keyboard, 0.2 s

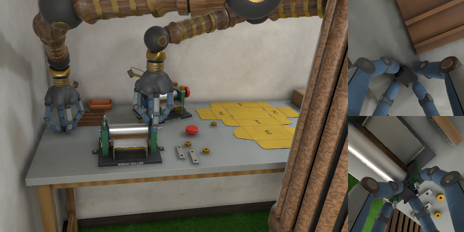R -48 462 983, -1 100 -1, 98 1 18, 22, tips 0 -20 178, 50 0 186, 0 21 178, -53 0 187. L -408 574 1098, 0 100 0, 82 0 57, 41, tips 0 31 179, 30 0 179, 0 -30 179, -30 0 179. Base. Camera 594, 3 41 91, 100 -6 0

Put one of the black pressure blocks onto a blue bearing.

R> f2 x15 index 6 0 0 ring -5 0 0
